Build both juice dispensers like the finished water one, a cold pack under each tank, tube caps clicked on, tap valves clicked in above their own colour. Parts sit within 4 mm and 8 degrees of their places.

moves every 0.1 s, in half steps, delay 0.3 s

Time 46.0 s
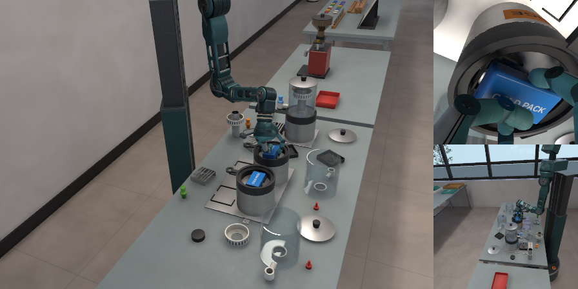C532 R545715571519598510539483591044t500519625i531518653m469518653e499665631

R497508508510500506500
R502514499518500513500
R504518494518500513500
R504514494514500511500
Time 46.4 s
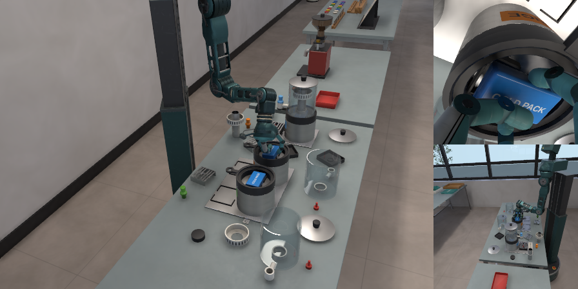C532 R545716572518598512539481590043t500519625i531518653m469518653e500665631

R503506496
hold
hold
Ri508504500m492505500
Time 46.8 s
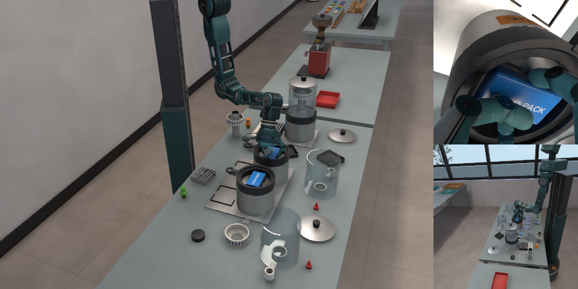C532 R546719571510597522541475588043t500519625i531518653m469518653e505664625

R500502500i514508500m486508500
Ri516509499m484509499
Ri509505499m491505499
Rt500500501i499500500m500500499
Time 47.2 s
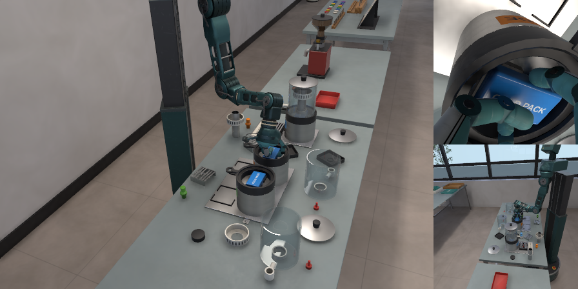C532 R546719571511597522541475588052t500519625i536521653m464521654e505664625

Ri496498500m503498500
Rt500500502i493496501m506496501
Ri495497501m505497501
Rt500499502i499499500m501499500
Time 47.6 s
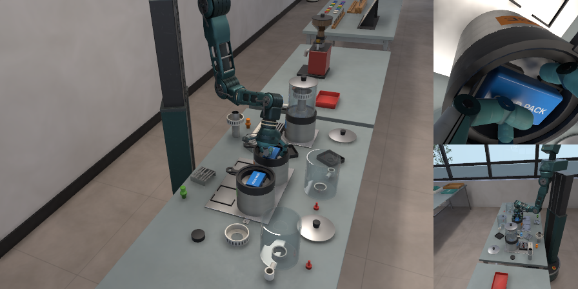C532 R545719571511597522541475588059t500519626i540523653m459524653e505664625

Ri502501499m499501499
Rt500500497
hold
R500496500
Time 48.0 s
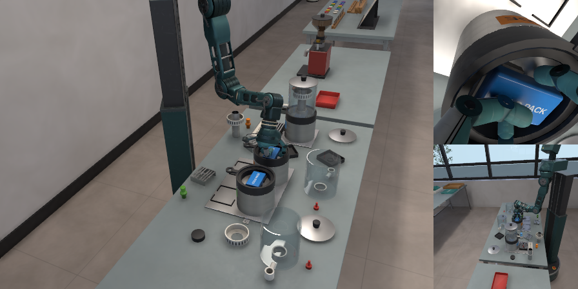C532 R546719571511597522541476588052t500518628i537521653m463521653e505664625

R500476500t500500499
R500456500
R500452500
R500460500
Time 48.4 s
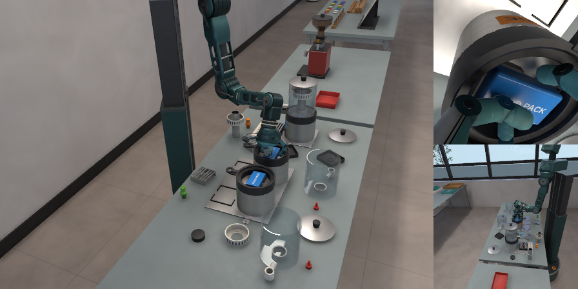C532 R546717571511597522541476588054t500519624i538522653m462522652e505664625

R500476500t500500501
hold
Rt500500501
Rt500500501
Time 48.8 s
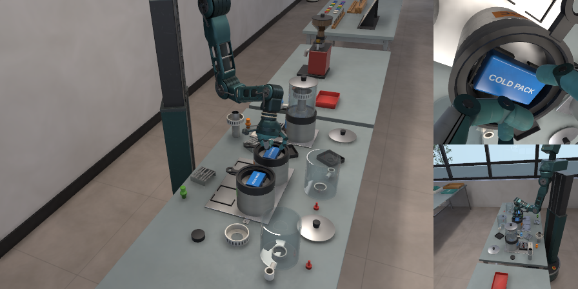C532 R546709571511597522541476588054t500519624i538522652m462522652e506663624

R502498499t500500502
R514484493
R530466485498500501500t500499502
R546448476496502504500t500500501
R557436471496502504500t500500497
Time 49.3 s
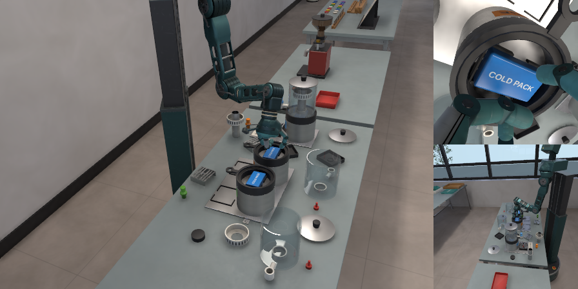C532 R546708571511597522541476588054t500519627i538522652m462522652e506663623

R564430467495502503500
R564428467495502503500
R565428469493504504500t500500499
R563428470492504502500
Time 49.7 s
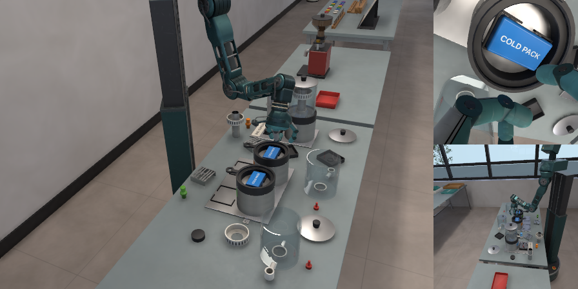C532 R557696565509598519542480588054t500519625i538522652m462522652e517659614

R560432472494502501500
R554438473494502501500
R545448477495502503500t500500501
R534460483496502502500
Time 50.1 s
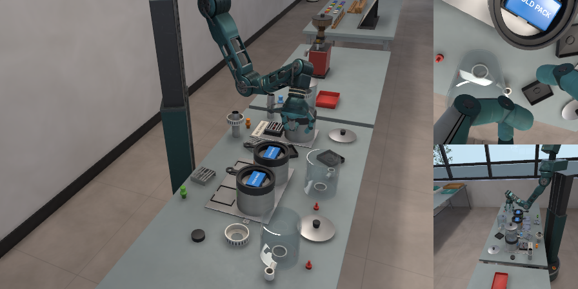C532 R570681559507599514545485588054t500519624i538522652m462522652e530651606

R519478493t500500501
R505492497t500500501
Rt500500502
hold
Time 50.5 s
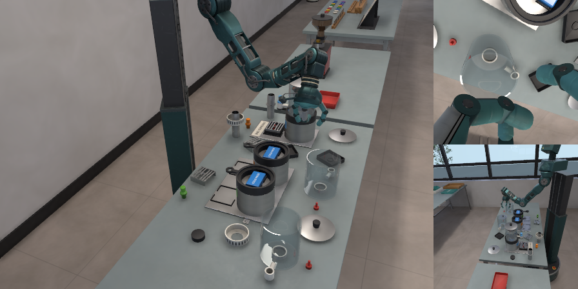C532 R578673555506599511546487588055t500519625i538522652m462522652e537645601

R500500500t500500502
hold
R500504500t500500498
R500516500t500500497e500516500
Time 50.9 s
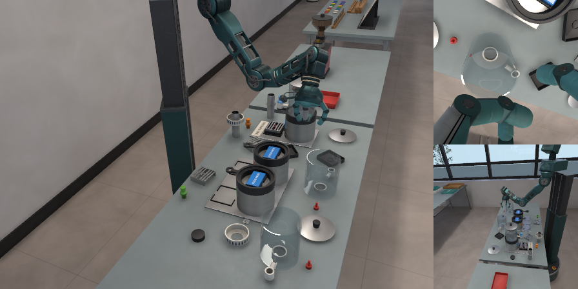C532 R577673555506599511546487588054t500519628i538522652m462522652e537645601

R500532500t500500497e500534500
R501546502e500546500
R500554500e497548504
R500554500e497548504
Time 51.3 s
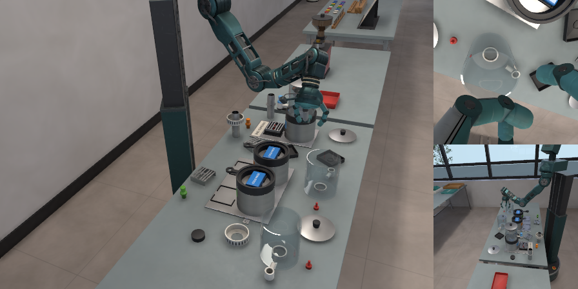C532 R577676555506599511546487588055t500519625i538522652m462522652e537648601

R500548500e498546501
R500544500e500546500
R500542500t500500501e500544500
R500542500e500544500
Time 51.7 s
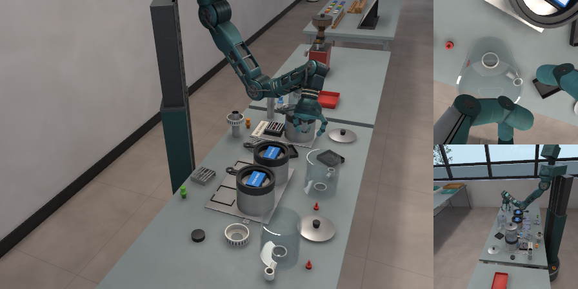C532 R577687555506599511546487588055t500519624i538522652m462522652e537658602

R500540500t500500502e500542500
R500532500e504540498
Rt500499502e504524498
Rt500499502
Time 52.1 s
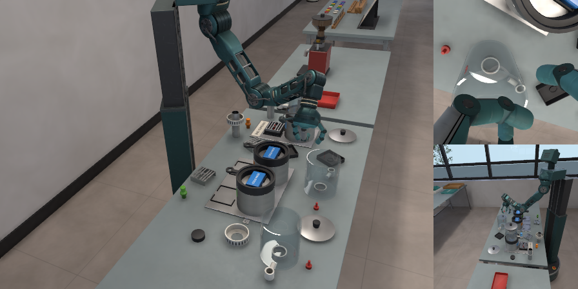C532 R577696555506599511546487588055t500519626i538522652m462522652e537667602

Rt500500501
Rt500501497
hold
R503502501t500488510i487493501m513493501
